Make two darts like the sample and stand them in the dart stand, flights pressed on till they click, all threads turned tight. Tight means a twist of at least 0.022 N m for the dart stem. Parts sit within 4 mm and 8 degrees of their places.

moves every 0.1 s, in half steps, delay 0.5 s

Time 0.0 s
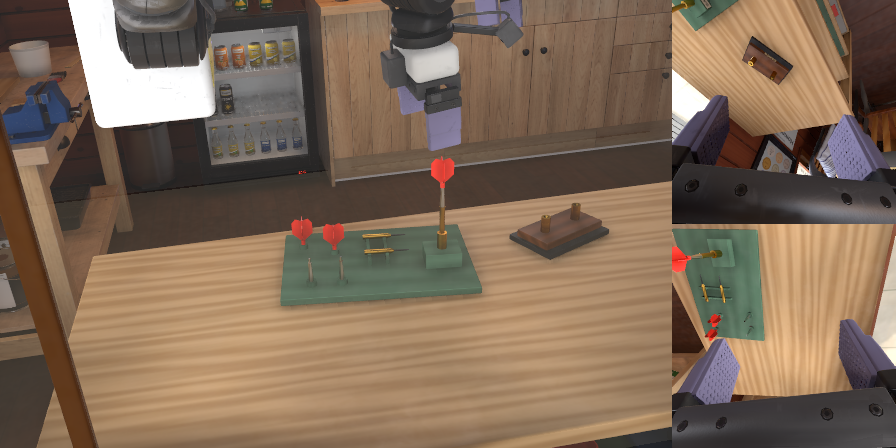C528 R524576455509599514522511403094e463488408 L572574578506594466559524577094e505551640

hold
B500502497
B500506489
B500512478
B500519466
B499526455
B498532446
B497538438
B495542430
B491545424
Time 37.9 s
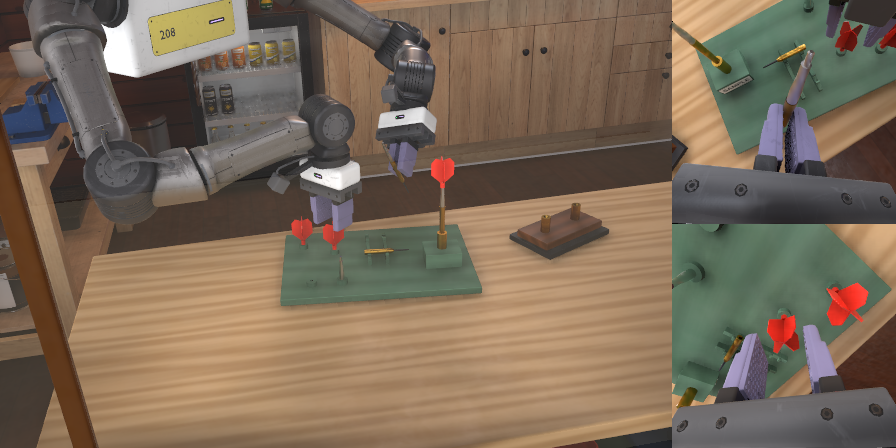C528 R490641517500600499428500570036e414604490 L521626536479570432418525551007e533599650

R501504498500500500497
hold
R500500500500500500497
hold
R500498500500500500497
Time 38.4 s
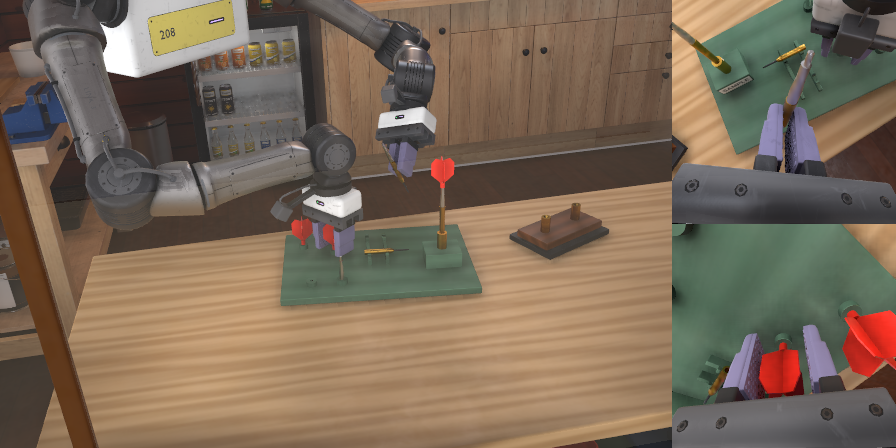C528 R490653517499600499428500570033e413608493 L521626536479570432418525551007e533599650

hold
R500500500500500500497
hold
hold
R500488500
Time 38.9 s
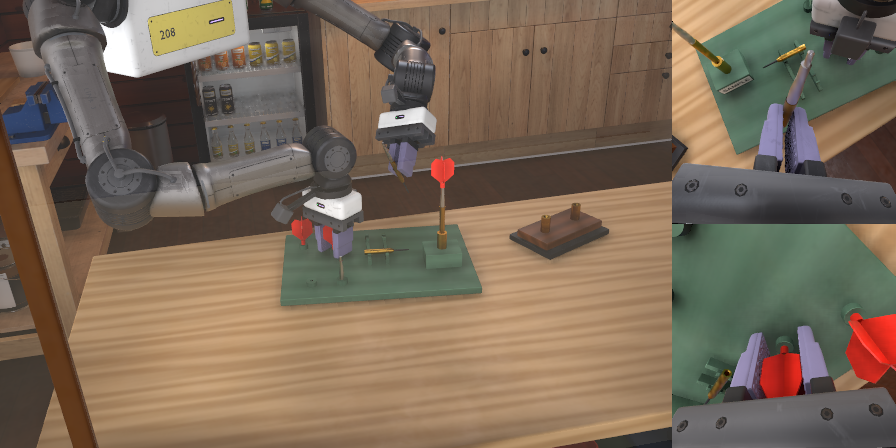C528 R490653517499600499428500570026e413608493 L521626536479570432418525551007e533599650

R500474500
R507456505501498496500
R514440509503498493500
R524418516504496489500
R531402520508494484500e523470485
R536394524510492480500
R539398526510492478500
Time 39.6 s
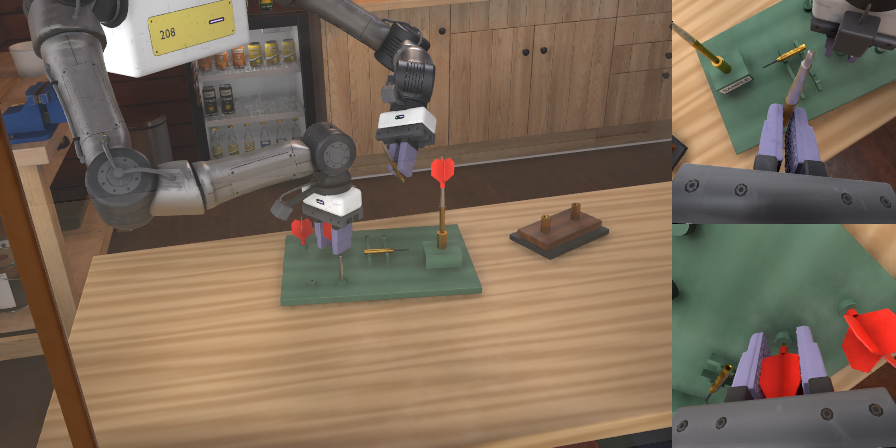C528 R490649517500600499428500569026e413606492 L521626536479570432418525551007e533599650

R547406533512492475500
R554414538511492470500
R552432537511490472500
R546452532510490474500
R535472522508494479500
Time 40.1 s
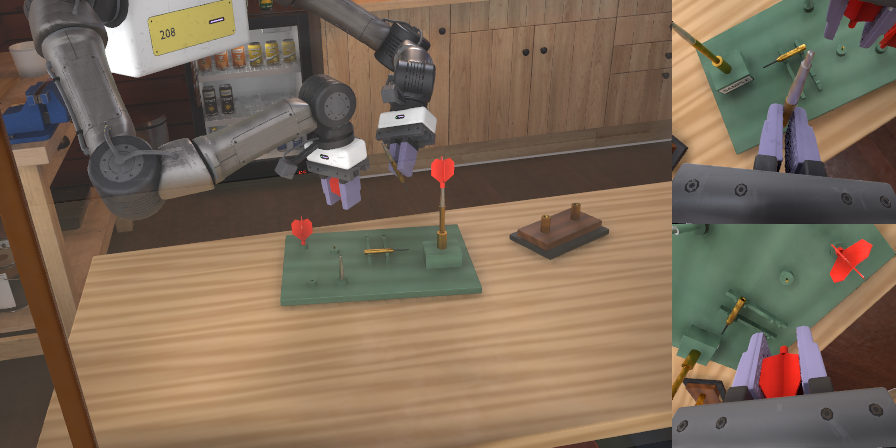C528 R497626522513599505425506566026e419600489 L521626536479570432418525551007e533599650

R522486515505496487500
R511494506
R504498501501500498500
R500500500
hold
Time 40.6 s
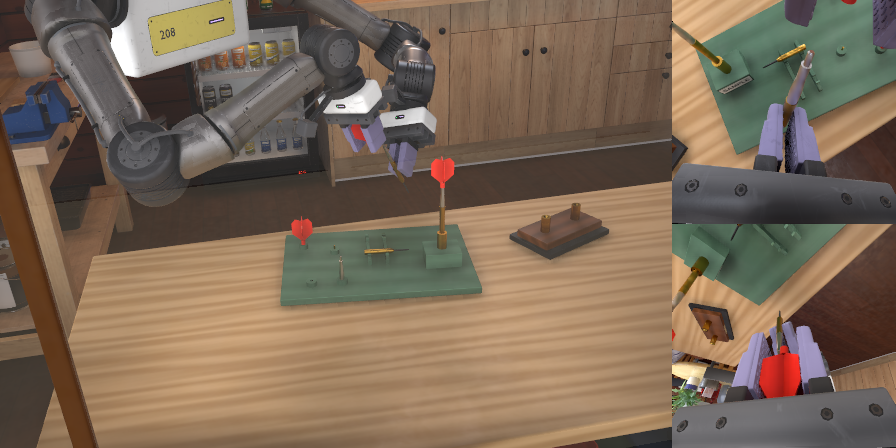C528 R509609530533593516423517561026e425597491 L521626536479570432418525551007e533599650

hold
R500504500
R502508501
R506514502501500498500
R507516503
R507518503
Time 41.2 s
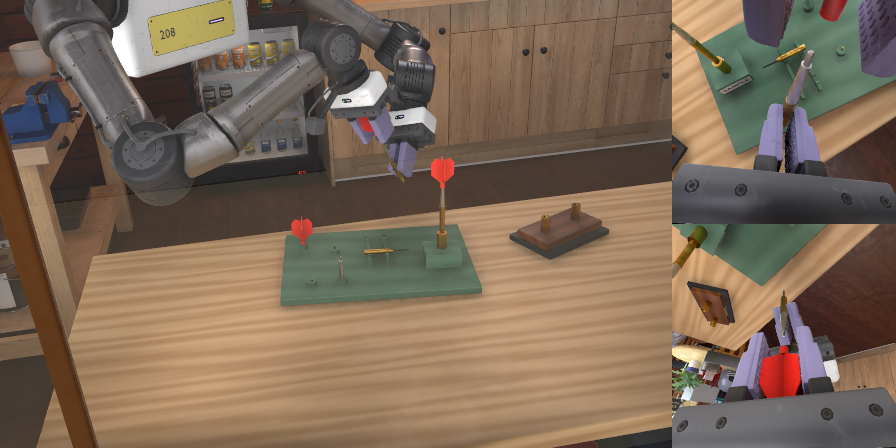C528 R512607532539590518423521561026e426598492 L521626536479570432418525551007e533599650

R507516503
R505512504
R503508503
R505514504 L496494499
R509520505 L495490496497502501500
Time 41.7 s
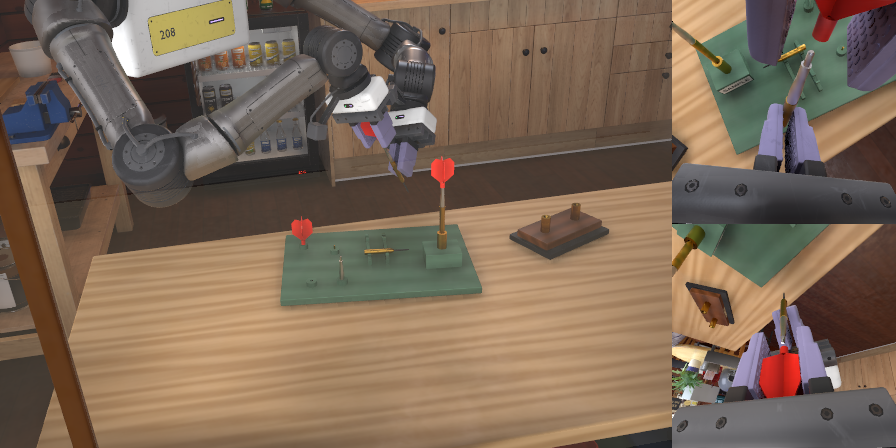C528 R513610532539590519423521561026e426599493 L521626536479570432418525551007e533599650

R509522505 L495488496495502502500
R509524505 L493486495
R507520505 L493486497495502502500
R506518502 L493484495
R506516502 L493482495
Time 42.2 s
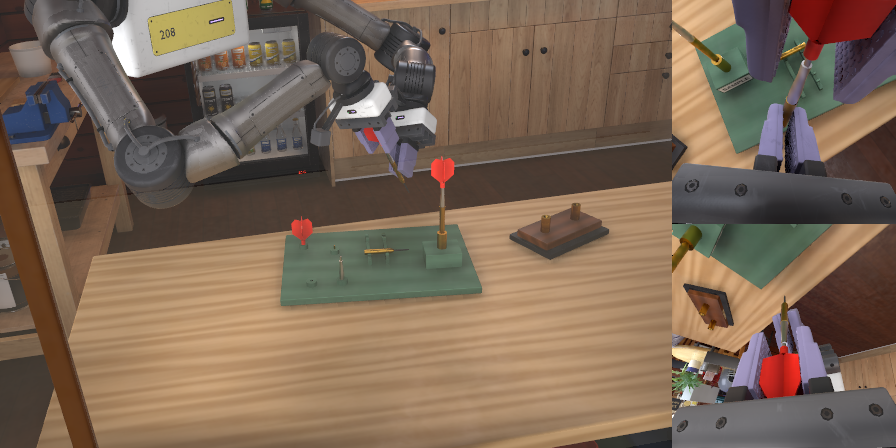C528 R514612532540590519423521561026e426600494 L521627537480571432417525551007e533599650

R506518502 L491480495492502503500
hold
R503518503 L491482495493504502500
R502512501 L495486496496502500500
R498508499 L497492497498502499500
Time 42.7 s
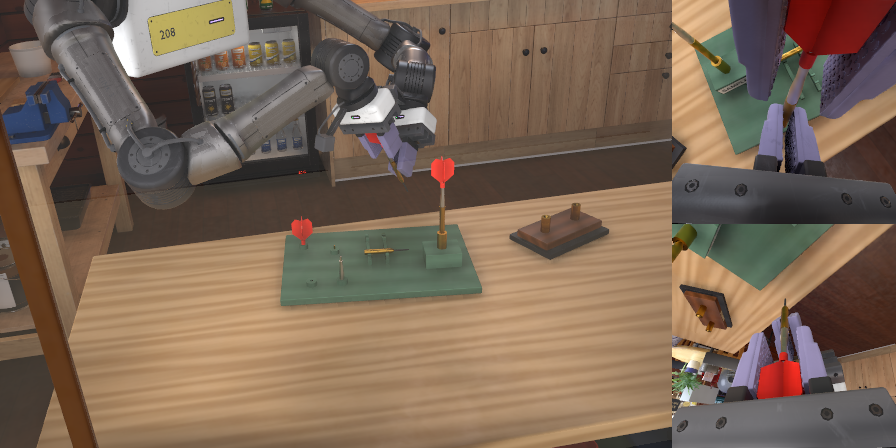C528 R516614533540590519423521561026e426601495 L521627537479570432417525551007e533599650

R498504499 L499498497501500498500
R498500499 L502502501
L502502501
L502504501503500499500
R498498499
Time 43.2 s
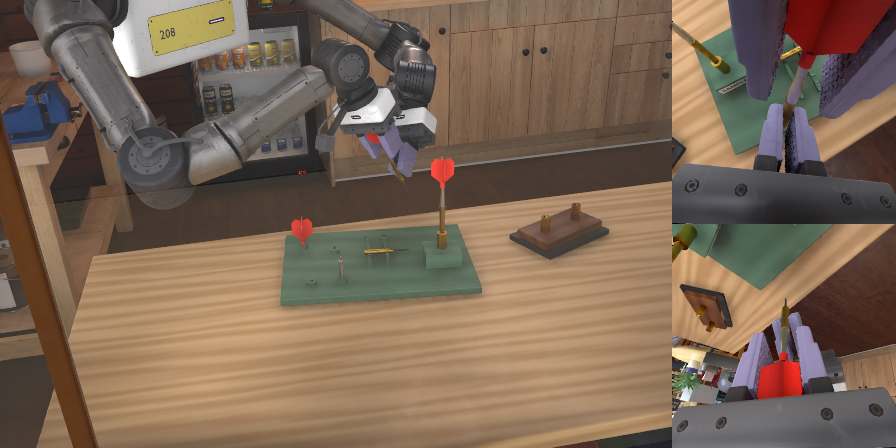C528 R516614533540590519423521561026e427601495 L521626537479569431417525551007e532599650

hold
R498498499500500500514
L502502501
hold
hold
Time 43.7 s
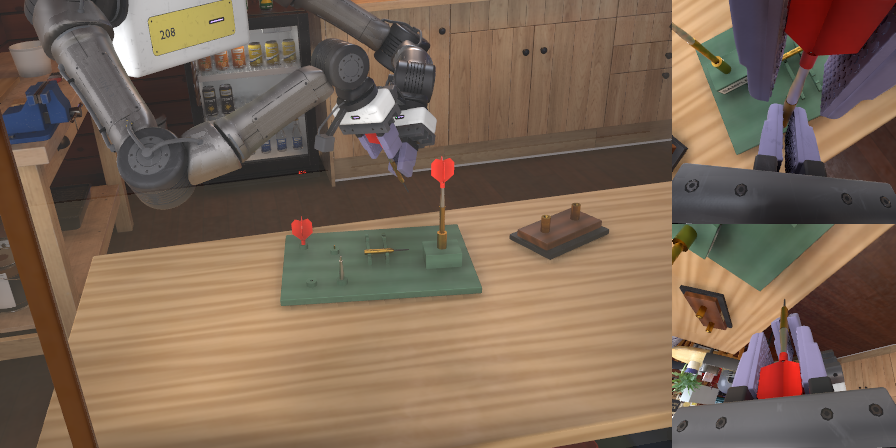C528 R515615533539590519423521561026e426601495 L521627536479570432418525551007e532599649

hold
R500498500
R500498500500500500497
R494488498
R487474495
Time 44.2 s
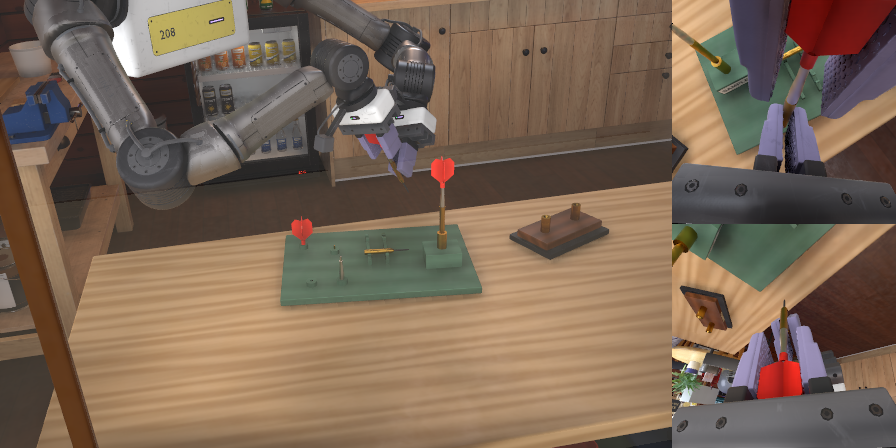C528 R515614533539590519423521561033e426601494 L521627536479571432418525551007e532599649

R478450490
R471434485500498500500
R470436482497494501497
R474454479494486500500 L502500501
R478482474484468498497 L511502500499498502500
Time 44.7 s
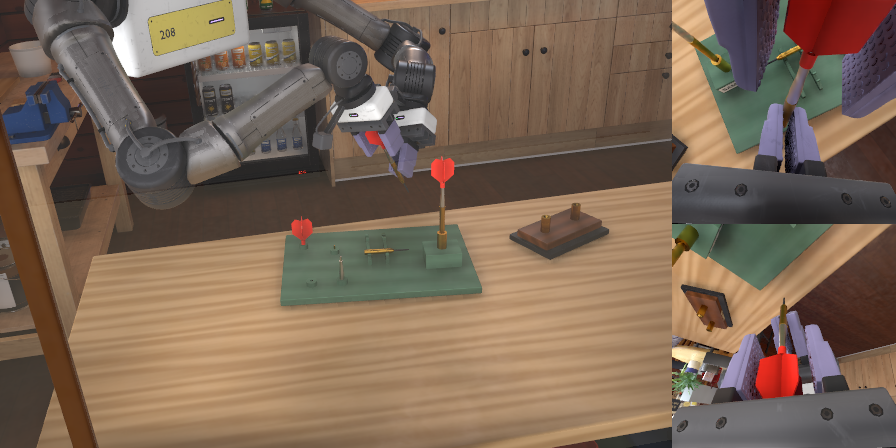C528 R514612532539590519423521561040e426600493 L521627536479571432418525551007e533599649

R479508466475450499500 L526502499500494504500
R480528462470436501497 L548502497502490505500
R483538459470430501500 L572504495503486508500e510486495
R485544460471428502497 L592504494503482510500e512484492
R485546460471428502500 L601506493503480510500e509486486
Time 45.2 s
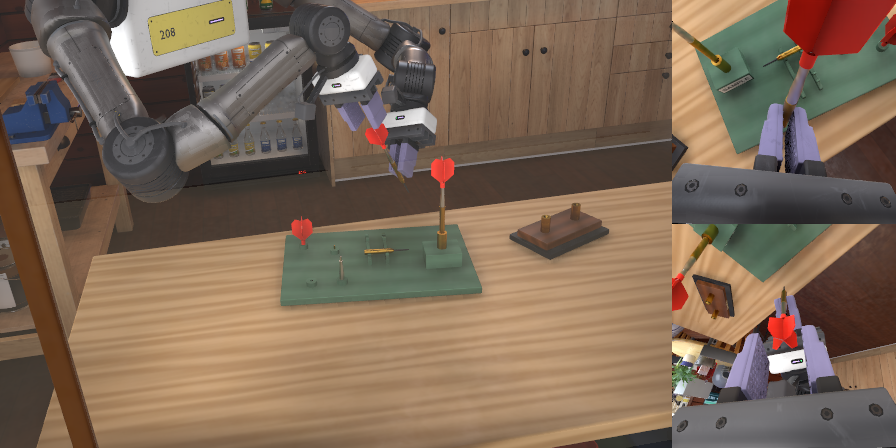C528 R507599528539590518419524554031e425595488 L521627536479571432418525551007e533599649

R485546460473426503497 L603506494503478510500
R486548458475424503500 L603506492502478511500
R485546460477424504500 L605506495504478512500
R485546460477424504500 L603504492502478511500
R485546460479424505500 L603506494503478510500
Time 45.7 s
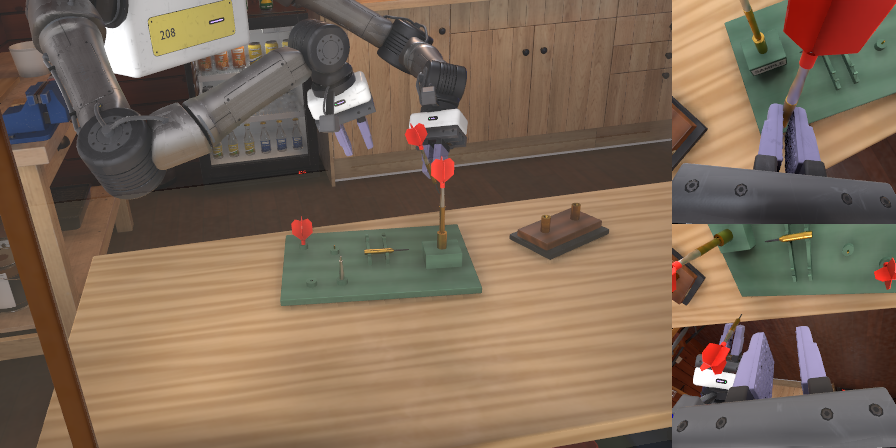C528 R502609517527595513405529486025e418588480 L541628535483571431410517540007e535596648

R485546460483424506500 L596506494503480510500
R485546460485424507497 L583504495501484509500
R485546460485424507497 L566504495502486507500
R484546462486424508500 L546504498500490504500
R486544463488426510497 L529502498501494503500
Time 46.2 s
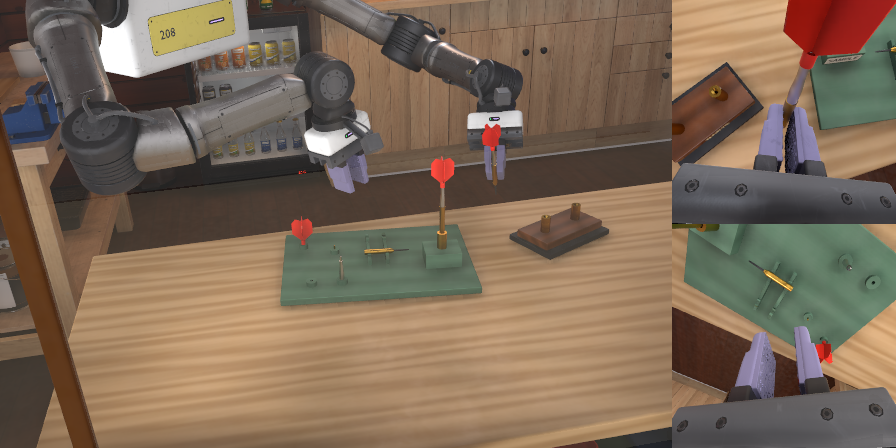C528 R499621507516598508436517425022e414584477 L568630534489571430403507522007e536593639

R489538466492434510497 L513500499
R491530473495446507500 L504498500500498500500
R493522480496462505500
R494516487497474503500
R498508493499486502500
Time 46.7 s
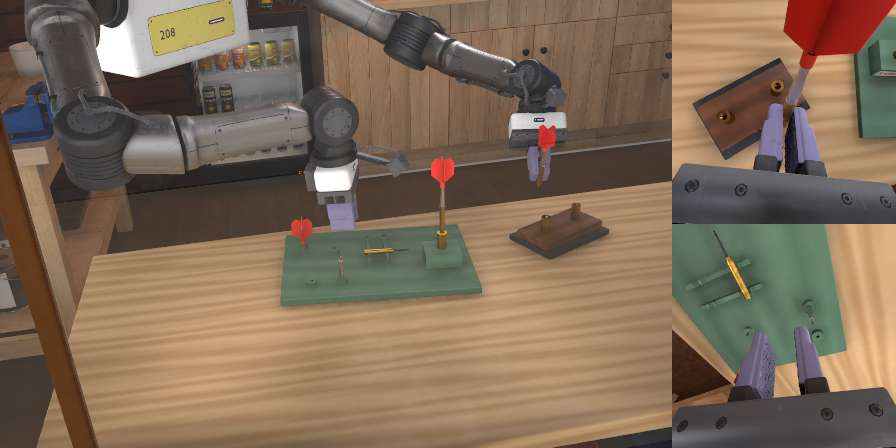C528 R495633497505600502497503400019e413582475 L583631533492571430401500512007e537590629

hold
hold
hold
R500506500499500502500 L501500492493500502500
R500514500 L500498483487500501500
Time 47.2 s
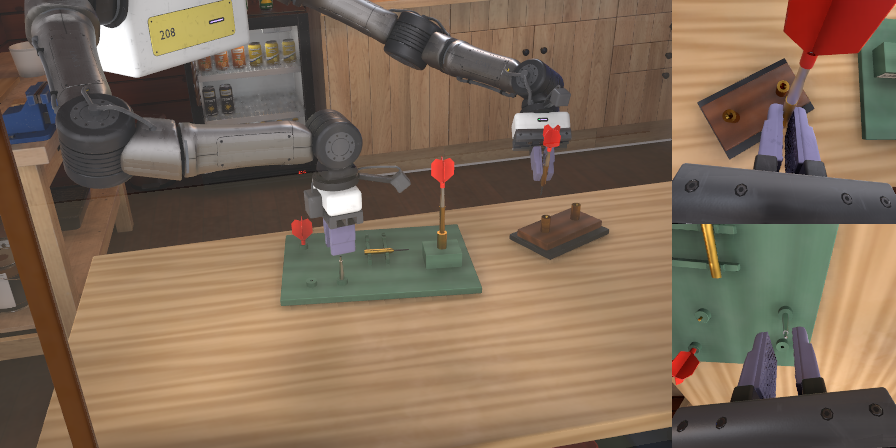C528 R493638492501600500529500404019e414581475 L584631533493571430401500511007e537589629

R497528501 L495496468473500503500
R497540501 L495494457463500503500
R499544502 L495500456460500504500
R500536500500500500488 L495504462464498504500
R501524498 L497516475478498502500
R500516500 L498530489490500503500
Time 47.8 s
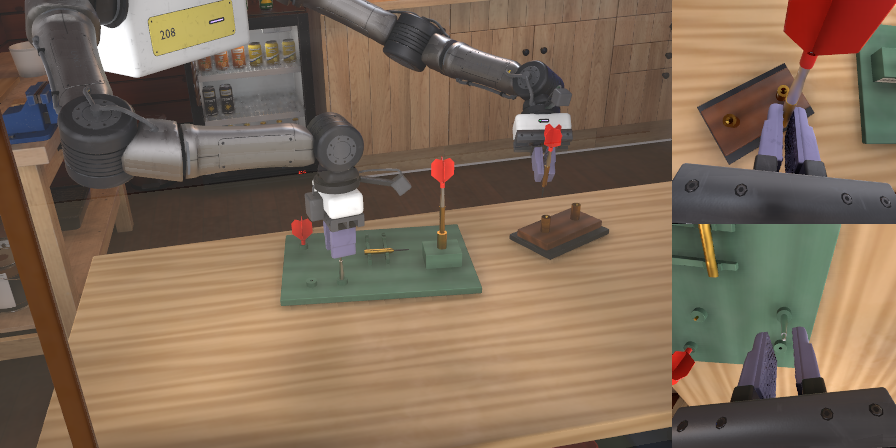C528 R493640492500600500530500405019e414582475 L584631531492568427401500511007e536590628

R500508500 L501536496497500501500
L503536499
L500530500
R500500500 L500522500
L500512500
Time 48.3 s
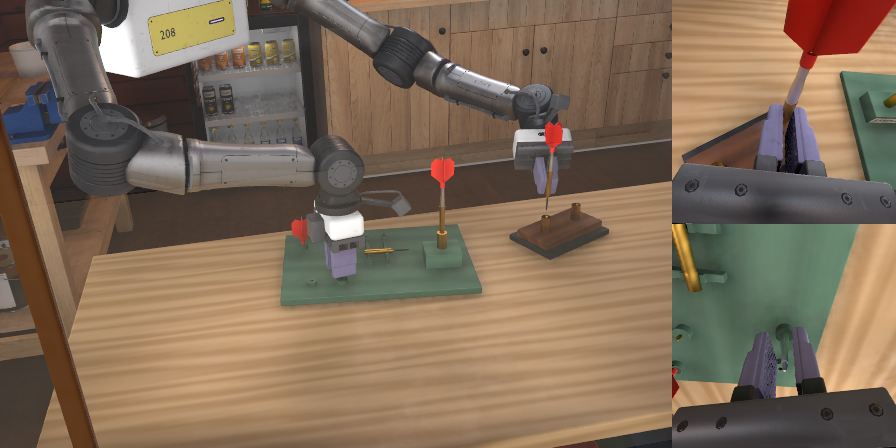C528 R493649492499600500530500405019e415586478 L583631522491543410401500510007e530596620

hold
hold
L500500500500500500515
hold
hold
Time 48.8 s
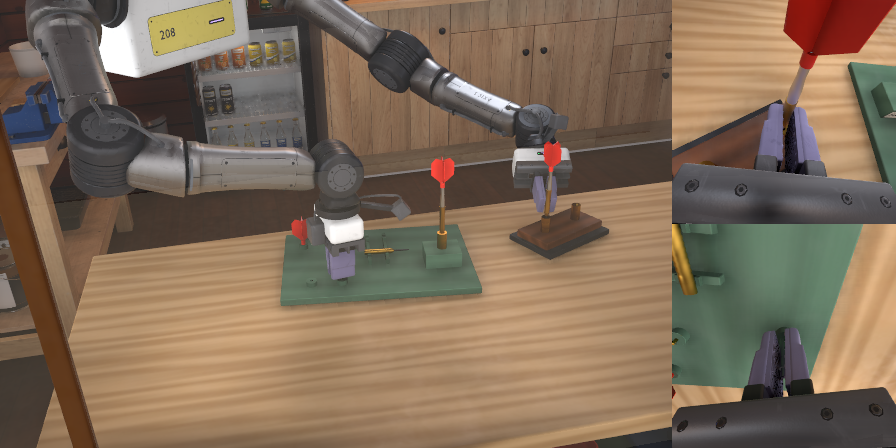C528 R493650492499600500530500405007e415586478 L583640521491542410401500510007e527596613

hold
hold
hold
R500498500 L499500502
R500490500 L502494511
R498480499500494500500 L502490524
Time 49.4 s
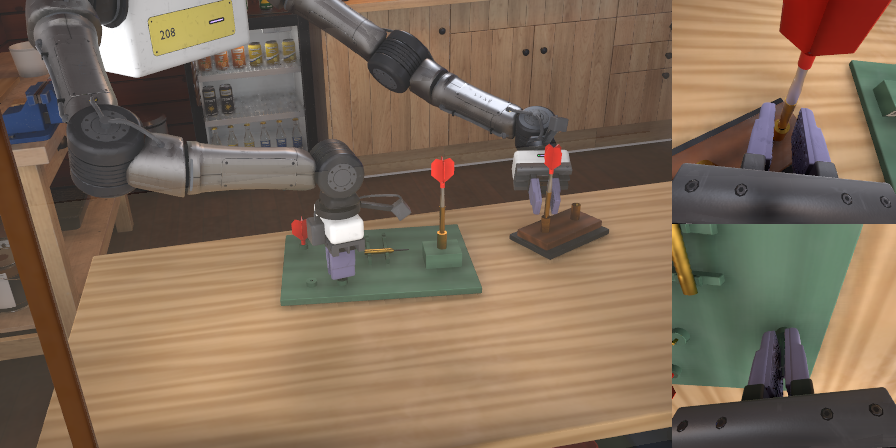C528 R493650492499600500530500405007e415586478 L583640521491542410401500510022e527596613

R494474498501478496500 L497488531501502496497
R489472496502458494500 L485490529504502491500
R482468495502440490500 L461494524508504478500
R481464495502428488500 L436498521513508464500
R479464494501424485500 L416502519519512456500
R479464494501422485500 L404502515522514453500e508500576
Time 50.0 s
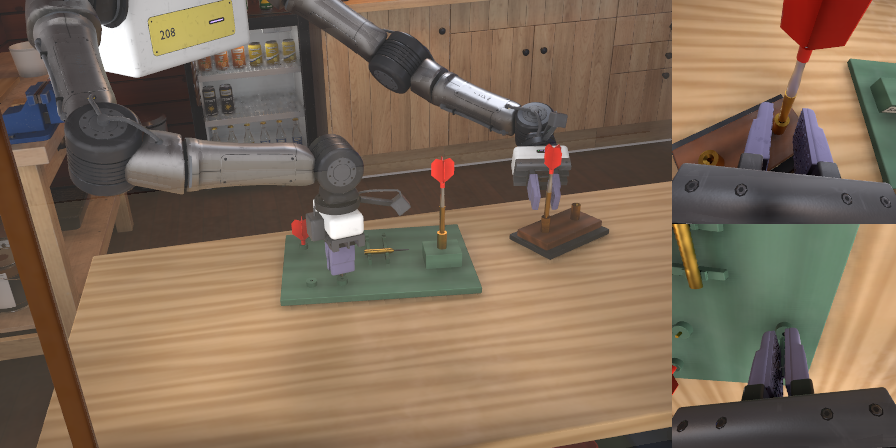C528 R493646492500600500536500407007e414585477 L583638525491543410401501511022e528599620

R479464494497422484500 L403502513525516452500e507496554
R479464494495424485500 L405504509529518451500
R479464494493424485500 L410504500533518453500
R481462493494424483500 L416504492536520451500
R479464492492422482500 L421504483537522452500
